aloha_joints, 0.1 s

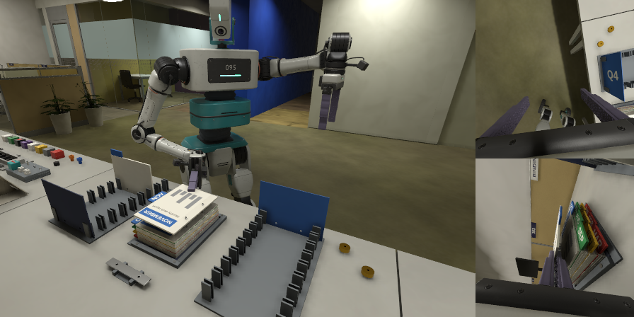R joints -23 23 -33 110 -89 -64 10, 414 -285 94, 90 -43 -3, -5 -3 -100, 4. L joints 101 36 -88 83 -82 100 -103, 520 200 301, 0 0 -100, 49 -87 0, 128. Torso joints 384. Base. Camera 1130 -510 512, -81 45 -38, 48 87 1
[1.756, 0.626, -1.530, 1.452, -1.439, 1.737, -1.793, 1.00, -0.398, 0.402, -0.581, 1.912, -1.545, -1.119, 0.173, 0.03, 0.384, 0.000, 0.000, 0.000]

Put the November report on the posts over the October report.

[1.756, 0.626, -1.529, 1.452, -1.439, 1.737, -1.792, 1.00, -0.404, 0.401, -0.572, 1.928, -1.505, -1.103, 0.172, 0.00, 0.384, 0.000, 0.000, 0.000]
